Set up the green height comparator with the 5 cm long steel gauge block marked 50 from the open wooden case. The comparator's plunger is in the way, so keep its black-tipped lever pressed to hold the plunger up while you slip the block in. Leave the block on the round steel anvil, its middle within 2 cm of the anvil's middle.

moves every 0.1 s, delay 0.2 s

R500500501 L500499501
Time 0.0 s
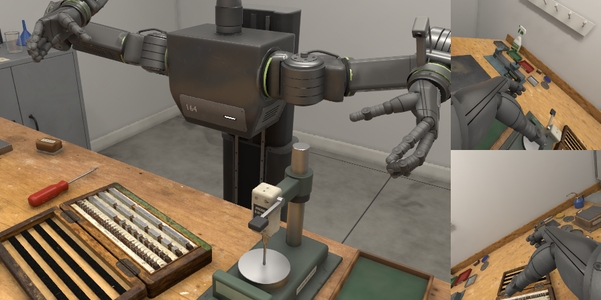C525 R421548461545537419411511456081t513490603i518589604m503590605r489590602l476588586e382559563 L551564388411543485472473592081t513510603i518411604m503411605r489410602l476412586e619565479

hold
Ri501500500r500491501l500498501
Rm501500500r500464495l502480506
Ri502500500m502500500r502446473l505455497
Rr502455456l506447474
Rl504465460
Rl502487467
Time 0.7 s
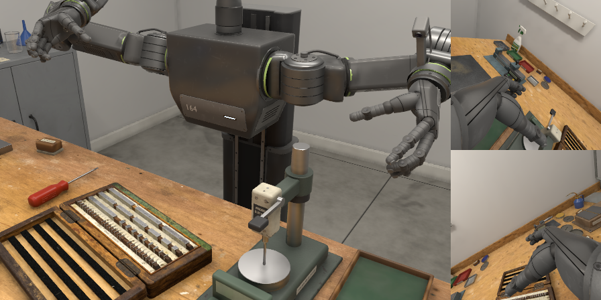C525 R421548461545538419411511456081t513490603i519589604m505590605r490545589l479556590e382559563 L551564388411543485472473592081t513510603i518411604m503411605r489410602l476412586e619565479

Rl500501485
Rr500500498l500501496
R500496501r500500498l500501498 L500497501
R500490501r500500496e500491500 L500490501e500491500
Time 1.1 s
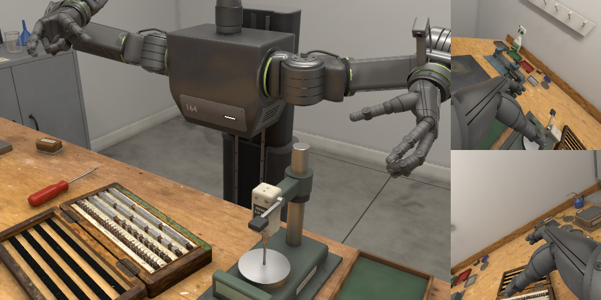C525 R421548461545538419411511456081t513489603i520589604m505590605r491533559l482533552e382559563 L551564388411543485472473592081t513510603i518411604m503411605r489410602l476412586e619565479

R500480501r500501497e500482499 L500481501e500483500
R500472501r500500498e500475499 L500472501e500476499
R500472502e500475499 L500472502e500476499
R500474502e500475499 L500473501e500476500
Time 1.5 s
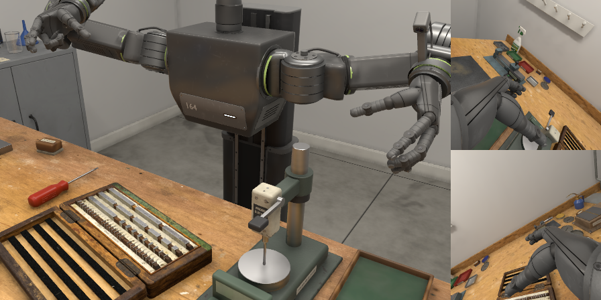C525 R421542461545538419411511456081t513489603i520589604m505590605r491534556l482533550e382555563 L551559388411543485472473592081t513510603i518411604m503411605r489410602l476412586e619560479

R501476501e500475501 L500476501e500475501
R501480501e500478502 L500480501e500476502
Re500485502 Le500484502
hold
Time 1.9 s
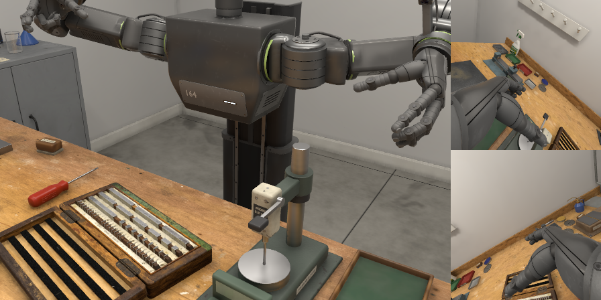C525 R421534461545538419411511456081t513489603i520589604m505590605r491534556l482533550e382546563 L551551388411543485472473592081t513510603i518411604m503411605r489410602l476412586e619552479

hold
hold
hold
R500500500i500499500
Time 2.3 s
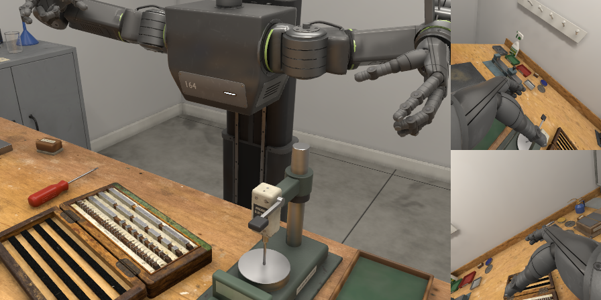C525 R421533461545537419411511456081t513489603i520589604m505590605r491534556l482533550e382544563 L551549388411543485472473592081t513510603i518411604m503411605r489410602l476412586e619550479

R501503498501500502500t500506501i500491501m500494500
R503508495503499504500t500511501i500486501m500488500
R506516488506498507500t500511501i500486501m500488500
R510524481509498510500t500513500i500488500m500488500
R513532474511497513500t500512500i500489500m500488500
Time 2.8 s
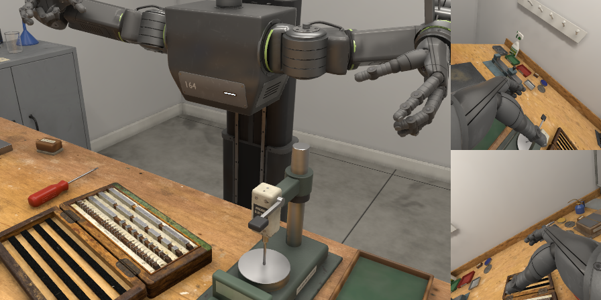C525 R422535460544542420411509456067t513499604i520576605m505580605r491534556l482533550e381544560 L551549388411543485472473592081t513510603i518411604m503411605r489410602l476412586e619550479

R515538468513497516500t500513500i500489500m500488500e496486451
R517541465514496517500t500513500i500488500m500488500e501478448
R517542465515497518500t500511500i500488500m500488500e506469448
R517543466515497518500t500510500m500488500e512463448
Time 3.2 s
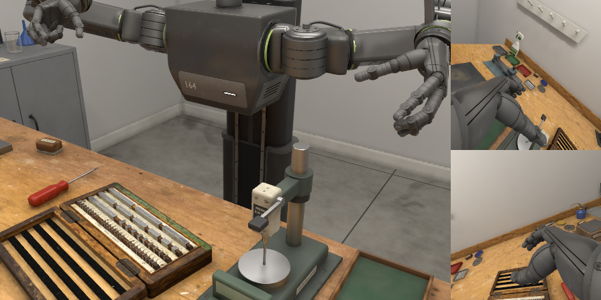C525 R426548449538559429412500453039t513513605i520563606m505566605r491534556l482533550e380540545 L551549388411543485472473592081t513510603i518411604m503411605r489410602l476412586e619550479

R517544468515497518500t500510500i500494500m500492500e519459447
R518545470515496518500t500503500i500496500m500494500e526457446
R518547473515496518500t500504500e534456445
R518549478515496519500t500503499i500497499m500497499e542458444
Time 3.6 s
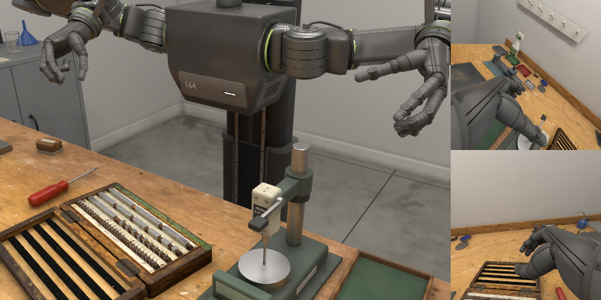C525 R432564438526578443415490448018t513524605i520553606m505554605r491534556l482533550e386527527 L551549388411543485472473592081t513510603i518411604m503411605r489410602l476412586e619550479

R518552483515497519500t501516495i499492497m500492497r500500498l501500498e545467442
R518554489515497518500t500502499i500499499m500499499r500501500l500499500e544482441
R519557493514497518500t501510497i499496499m500495498r500500499l500500499e547491441
R520560499514496517500t499494503i501505502m500504502r500500501l500500501e548503441
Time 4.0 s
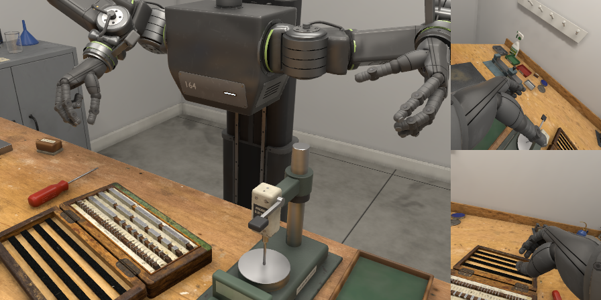C525 R438580432511589456420482443005t513531603i519548604m505549604r491534555l482533549e400515507 L552549388411543485472473592081t513510603i518411604m503411605r489410602l476412586e619550479

R520561503514496517500e547513443
R519556506513497516500t499493502e539520450
R516549507511497514500e534525458
R512537507508498510500e523524470
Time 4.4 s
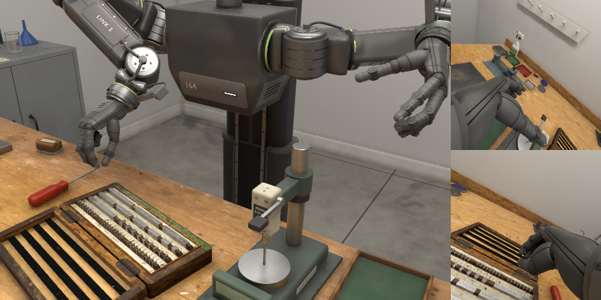C525 R444603432491596474428476435012t512528605i520552606m505552605r492534555l482533550e416518488 L552549388411543485472473592081t513510603i518411604m503411605r489410602l476412586e619550479

R508526506506499507500e513521480
R504513504
hold
hold
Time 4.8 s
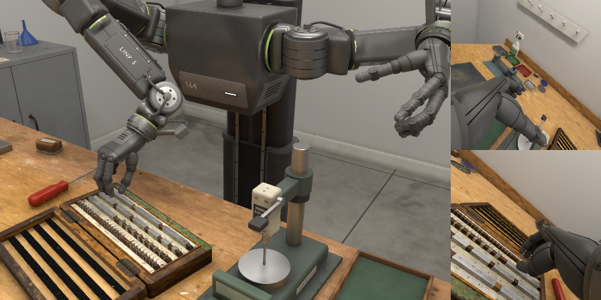C525 R447614434482596481431474432013t512526604i520552606m505552606r492534555l482533550e422526480 L552549388411543485472473592081t513510603i518411604m503411605r489410602l476412586e619550479

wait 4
R499499502
hold
hold
hold
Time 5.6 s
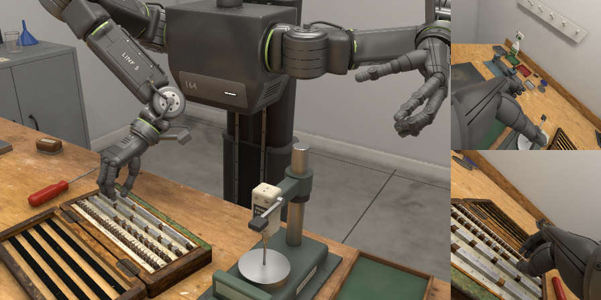C525 R448614434481597482431474432013t512526604i520552606m505552606r492534555l482533550e422526480 L552549388411543485472473592081t513510603i518411604m503411605r489410602l476412586e619550479

R501502502502500498500
R502505502504500496500
R504510501507500493500
R504514501508500491500
R504517501508500491500
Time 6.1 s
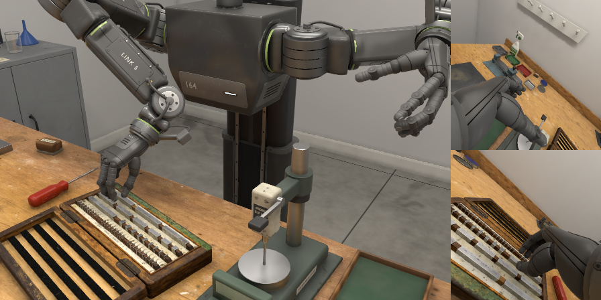C525 R448616434485598486431479431013t512526604i520552606m505552606r492534555l482533550e421527480 L552549388411543485472473592081t513510603i518411604m503411605r489410602l476412586e619550479

R504517501506500493500
R502514501
R501511502
R500507502
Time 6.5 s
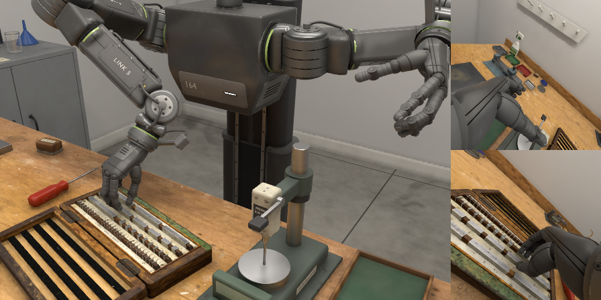C525 R450621434493600493429490430013t512526604i520552606m505552606r492534555l482533550e418531480 L551549388411543485472473592081t513510603i518411604m503411605r489410602l476412586e619550479

R500505502
Rt500498501
Rm500501500
Rt500497501
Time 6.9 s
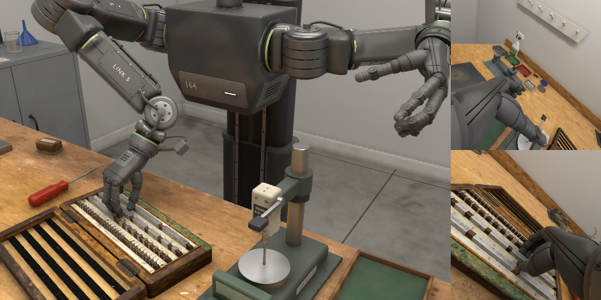C525 R450623434494600494429491430011t512529604i520552606m505551605r492534555l482533550e418532479 L552549388411543485472473592081t513510603i518411604m503411605r489410602l476412586e619550479

Rt500496501
Rt500495501
Rt500499501i500496500m500498501
Rt500503501i500494500m500496501
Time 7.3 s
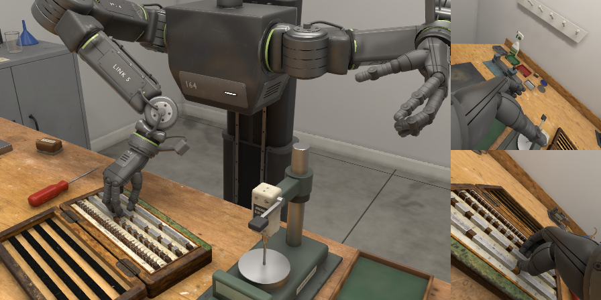C525 R450623434494600494429491430010t512529604i520552606m505551605r492534555l482533550e418532479 L552549388411543485472473592081t513510603i518411604m503411605r489410602l476412586e619550479

Ri500494499m500496500
Rt500504500i499498499m500501499
Rt500507500i499499499m500501499
Rt500505499i499496499m500497499
R499503501500500500500t501509497i499492498m500493498r500500499l500500499
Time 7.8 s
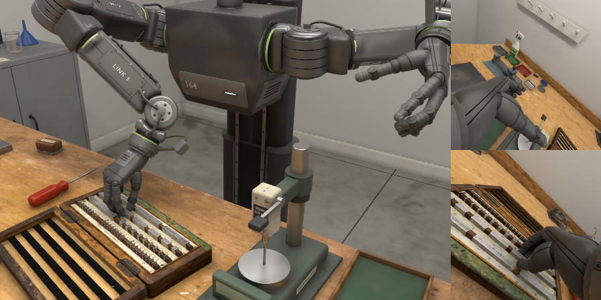C525 R450623434494600494429491430008t512530605i520551606m505551605r492534555l482533550e418532479 L552549388411543485472473592081t513510603i518411604m503411605r489410602l476412586e619550479

Rt502513494i498489497m500490497r500500497l500500498
Rt502516493i498488496m499490496l501500498
Ri498490496l501500498
Rr500500498l501501498
